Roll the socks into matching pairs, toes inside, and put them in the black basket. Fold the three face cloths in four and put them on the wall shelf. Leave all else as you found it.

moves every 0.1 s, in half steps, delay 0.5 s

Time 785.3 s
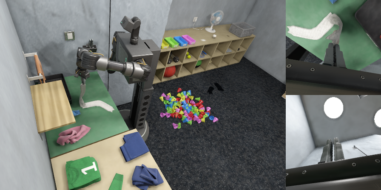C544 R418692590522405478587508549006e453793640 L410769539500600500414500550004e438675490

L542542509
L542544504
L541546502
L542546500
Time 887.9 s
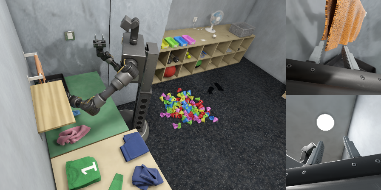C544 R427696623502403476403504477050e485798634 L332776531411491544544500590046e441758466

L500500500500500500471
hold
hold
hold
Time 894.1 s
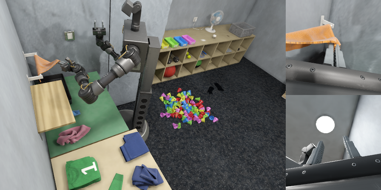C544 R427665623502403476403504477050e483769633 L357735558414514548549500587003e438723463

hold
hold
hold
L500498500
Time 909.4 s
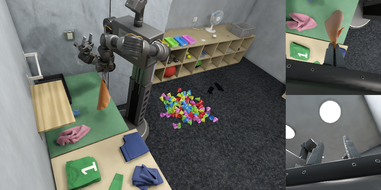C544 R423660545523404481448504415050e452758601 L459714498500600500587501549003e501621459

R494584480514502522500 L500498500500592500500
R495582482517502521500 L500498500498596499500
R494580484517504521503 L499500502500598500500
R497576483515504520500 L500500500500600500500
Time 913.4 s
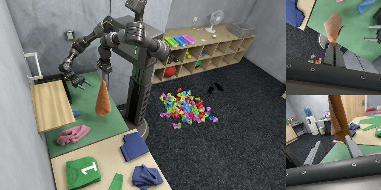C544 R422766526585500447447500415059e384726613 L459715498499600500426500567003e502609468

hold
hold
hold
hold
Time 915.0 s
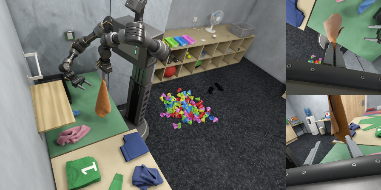C544 R422766526585500447447500415059e384726613 L459715498499600500426500567003e502609468

hold
hold
hold
hold
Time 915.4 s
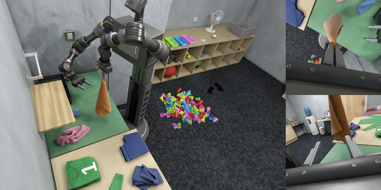C544 R422766526585500447447500415059e384726613 L459715498499600500426500567003e502609468

hold
hold
hold
hold
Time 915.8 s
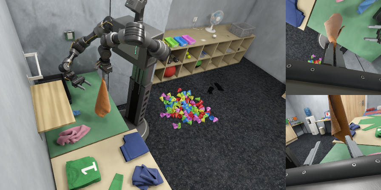C544 R422766526585500447447500415059e384726613 L459715498499600500426500567003e502609468

hold
hold
hold
hold
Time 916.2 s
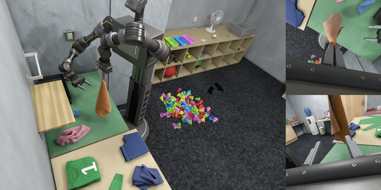C544 R422766526585500447447500415059e384726613 L459715498499600500426500567003e502609468

hold
hold
hold
hold
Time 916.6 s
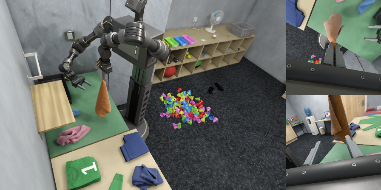C544 R422766526585500447447500415059e384726613 L459715498499600500426500567003e502609468

hold
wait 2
R508500493502500505497
R517500483506498511500
R532498469511496518500
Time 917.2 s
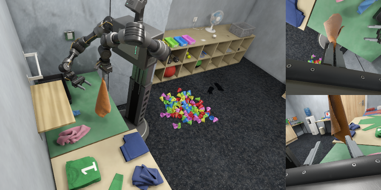C544 R422766526585500447447500415059e384726613 L459715498499600500426500567003e502609468

R542498458516496527493
R551498447519496531500
R555498444518494533496
R557498445517494530500
R554498450516494527497
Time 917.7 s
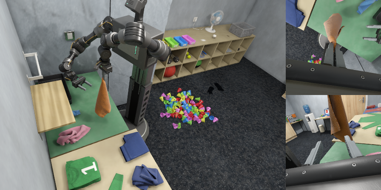C544 R424766524585505448448500415056e384727613 L459715498500600500426500567003e502609468

R546498458512498521500
R539500468507498512500
R535504477
R532508479
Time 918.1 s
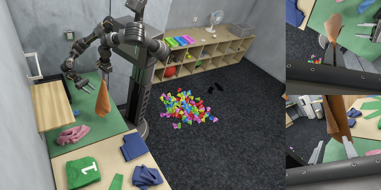C544 R434765513584529453451499413045e384727607 L459714498500600500426500567003e502609468

R530512483
R529516485
R528518487
R525516489
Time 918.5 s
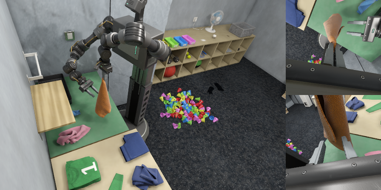C544 R443765505580542458453500412042e385727597 L459715498499600500426500567003e502609468

R517512492
R511508496499500502497
R505504498499500502508
hold
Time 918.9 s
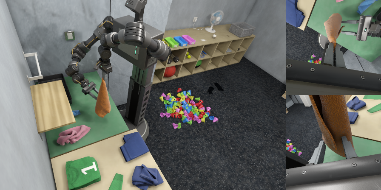C544 R449768502580542458453500412042e389730593 L459715498499600500426500567003e502609468

hold
hold
hold
hold
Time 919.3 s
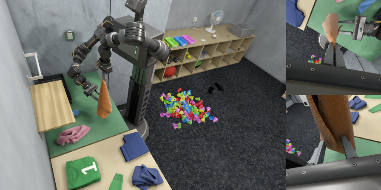C544 R452770500580542458453500412042e391731591 L459715498499600500426500567003e502609468

hold
hold
hold
hold
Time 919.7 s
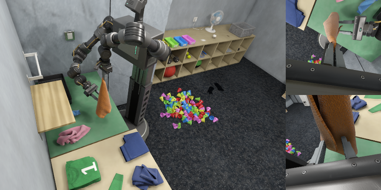C544 R452770500580542457453500412040e391731591 L459715498499600500426500567003e502609468

hold
hold
hold
hold
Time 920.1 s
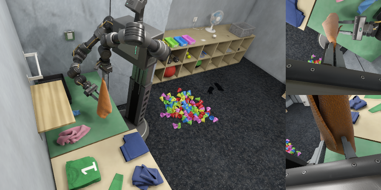C544 R452770500580542457453500412040e391731591 L459715498499600500426500567003e502609468

hold
hold
hold
hold
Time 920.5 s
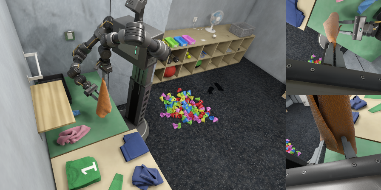C544 R452770500580542457453500412040e391731591 L459715498499600500426500567003e502609468

hold
hold
hold
hold
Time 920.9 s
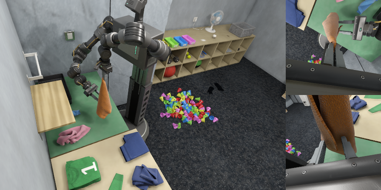C544 R452770500580542457453500412040e391731591 L459715498499600500426500567003e502609468

hold
hold
hold
hold
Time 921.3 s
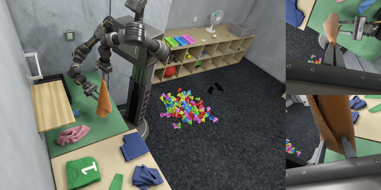C544 R452770500580542457453500412040e391731591 L459715498499600500426500567003e502609468

hold
R499500497500500500488
R499500497500500500490
R497500496500500500490
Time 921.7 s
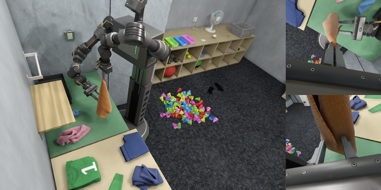C544 R452770500580542457453500412040e391731591 L459715498499600500426500567003e502609468

R497500496500500500490
R498500495500500500490
R499500497500500500490
R500500500500500500490
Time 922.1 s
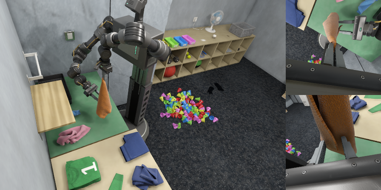C544 R452770500580542457453500412038e391731591 L459715498499600500426500567003e502609468

R500500500500500500495
R500500500500500500495
hold
hold
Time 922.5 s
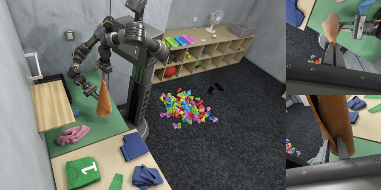C544 R452770499580542458453500412013e391731590 L459715498499600500426500567003e502609468

hold
R500500500500500500490
hold
hold
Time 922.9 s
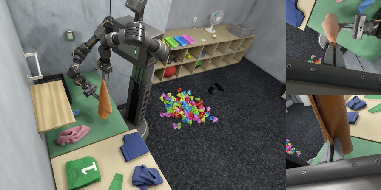C544 R452770499580542458453500412005e391731590 L459715498499600500426500567003e502609468

hold
hold
hold
R499500497500500500510
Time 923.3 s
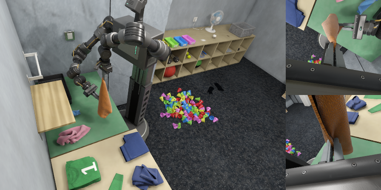C544 R452770499580542458453500412005e391731590 L459715498499600500426500567003e502609468

R496498494500500500511
R492498494
R491496496
R493498497
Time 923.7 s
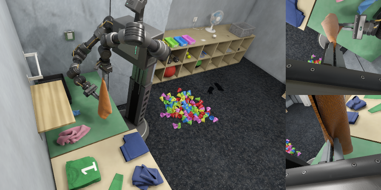C544 R452770499580542458453500412005e391731590 L459715498499600500426500567003e502609468

R496498498500500500492
R497500496
R497500496500500500492
R498500495
